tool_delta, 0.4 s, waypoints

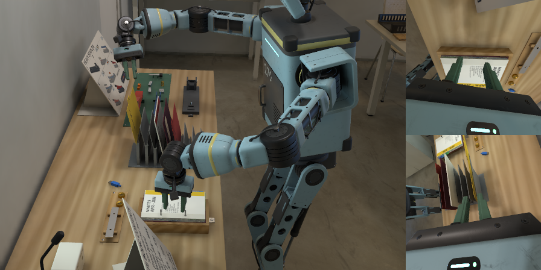R -253 842 1876, 16 75 -64, -98 21 -1, 18. L -51 1010 1272, 0 99 15, -98 -3 19, 45. Base. Camera 1916, 2 51 86, 100 -4 0

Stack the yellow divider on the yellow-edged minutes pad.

R492500560 L500500500 B500500500
